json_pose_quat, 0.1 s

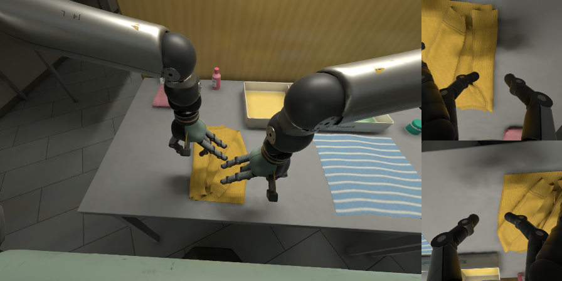R 366 -124 92, 11 0 -99, 1 100 0, 42, tips 0 -31 145, 23 102 129, 0 29 147, -23 102 129. L 435 78 101, -3 0 -100, 0 100 0, 42, tips 0 31 145, 23 -101 131, 0 -29 147, -23 -99 132. Base. Head 3 52. Camera 130 4 558, 61 3 -79, 5 -100 0
{"right": {"position": [0.366, -0.124, 0.092], "rotation": [0.055, 0.003, 0.998, 0.001], "gripper": 0.042, "thumb": [0.000, -0.031, 0.145], "index": [0.023, 0.102, 0.129], "middle": [0.000, 0.029, 0.147], "ring": [-0.023, 0.102, 0.129]}, "left": {"position": [0.435, 0.078, 0.101], "rotation": [0.013, 0.001, -1.000, 0.001], "gripper": 0.042, "thumb": [0.000, 0.031, 0.145], "index": [0.023, -0.101, 0.131], "middle": [0.000, -0.029, 0.147], "ring": [-0.023, -0.099, 0.132]}, "base": [0.000, 0.000, 0.000], "head": [0.051, 0.907]}

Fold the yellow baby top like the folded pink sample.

{"right": {"position": [0.384, -0.148, 0.093], "rotation": [0.018, 0.003, 1.000, 0.001]}, "left": {"position": [0.405, 0.075, 0.100], "rotation": [0.005, -0.001, -1.000, 0.000], "gripper": 0.041, "index": [0.023, -0.103, 0.128], "middle": [0.000, -0.029, 0.146], "ring": [-0.023, -0.103, 0.129]}}
